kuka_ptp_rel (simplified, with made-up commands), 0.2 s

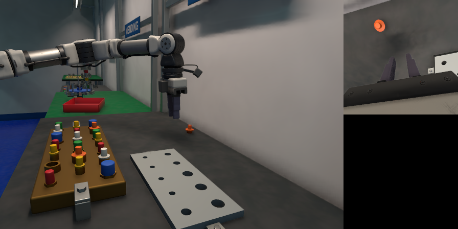R joints -21 101 89 79 82 90 124, 813 -199 88, 7 -1 -100, -5 -100 1, 27. Torso joints 584. Base. Camera 473 -845 256, 44 87 -23, 89 -45 3

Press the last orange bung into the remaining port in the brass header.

PTP_REL {A1 1.76, A2 -1.30, A3 1.11, A4 -8.34, A5 1.31, A6 -0.83, A7 6.88}
